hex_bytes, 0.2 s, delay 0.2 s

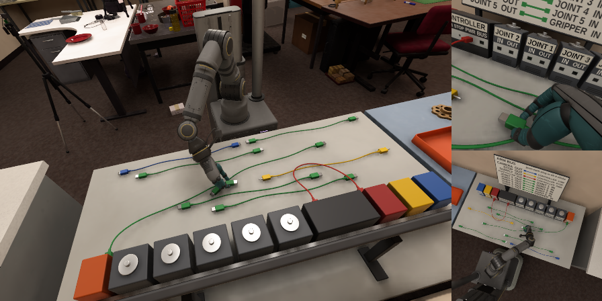R -49 592 410, 49 87 4, 9 0 -100, 7, tips 13 24 104, 13 52 105, 6 36 62. Base. Camera 611, -7 72 69, 100 9 0

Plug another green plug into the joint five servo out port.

7A190866B6A7824A5BFFF8008008008008008008018017EB800800800
